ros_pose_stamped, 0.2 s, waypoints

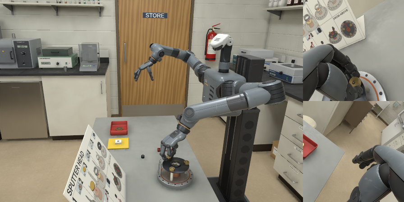R 521 -272 290, 0 -1 -100, 100 0 0, 96, tips 17 -13 122, 29 106 123, 6 107 125, -18 107 121. L 453 423 87, 1 -1 -100, -92 -40 -1, 16, tips 17 -30 123, 25 -62 125, 6 -63 124, -14 -43 56. Base. Camera 635 1343 681, -10 -94 -33, -99 10 2
right_pose: {position: {x: 0.5206, y: -0.2720, z: 0.2903}, orientation: {x: 0.707, y: 0.708, z: -0.001, w: 0.004}}
right_gripper: {position: 0.0960}
right_thumb: {thumb_x: 0.0168, thumb_y: -0.0127, thumb_z: 0.1219}
right_index: {index_x: 0.0291, index_y: 0.1060, index_z: 0.1235}
right_middle: {middle_x: 0.0056, middle_y: 0.1070, middle_z: 0.1246}
right_ring: {ring_x: -0.0180, ring_y: 0.1068, ring_z: 0.1211}
left_pose: {position: {x: 0.4529, y: 0.4234, z: 0.0868}, orientation: {x: -0.836, y: 0.548, z: -0.005, w: 0.000}}
left_gripper: {position: 0.0160}
left_thumb: {thumb_x: 0.0166, thumb_y: -0.0301, thumb_z: 0.1231}
left_index: {index_x: 0.0248, index_y: -0.0619, index_z: 0.1249}
left_middle: {middle_x: 0.0056, middle_y: -0.0634, middle_z: 0.1240}
left_ring: {ring_x: -0.0136, ring_y: -0.0433, ring_z: 0.0561}
base: {forward: 0.0000, left: 0.0000, turn_left: 0.000}

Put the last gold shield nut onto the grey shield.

right_pose: {position: {x: 0.5209, y: -0.2724, z: 0.2899}, orientation: {x: 0.707, y: 0.708, z: -0.001, w: 0.004}}
left_pose: {position: {x: 0.4524, y: 0.4227, z: 0.0854}, orientation: {x: -0.836, y: 0.549, z: -0.007, w: -0.002}}
left_gripper: {position: 0.0010}
left_thumb: {thumb_x: 0.0176, thumb_y: -0.0381, thumb_z: 0.1211}
left_index: {index_x: 0.0248, index_y: -0.0559, index_z: 0.1229}
left_middle: {middle_x: 0.0056, middle_y: -0.0589, middle_z: 0.1226}
left_ring: {ring_x: -0.0134, ring_y: -0.0434, ring_z: 0.0561}
base: {forward: -0.0001, left: 0.0000, turn_left: 0.001}
